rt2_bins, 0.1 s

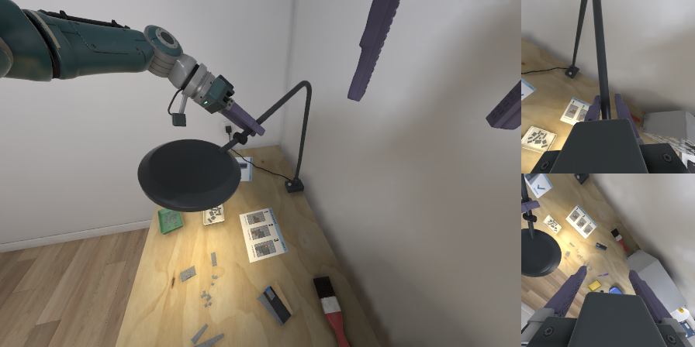R 348 17 1376, 0 0 -100, 0 -100 0, 80. L 483 268 1207, 47 -52 -71, -25 -85 46, 25. Camera 169 46 1419, 61 40 -68, 55 -84 0

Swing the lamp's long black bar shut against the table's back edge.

0 128 128 128 128 128 128 0 128 129 128 128 128 128 191
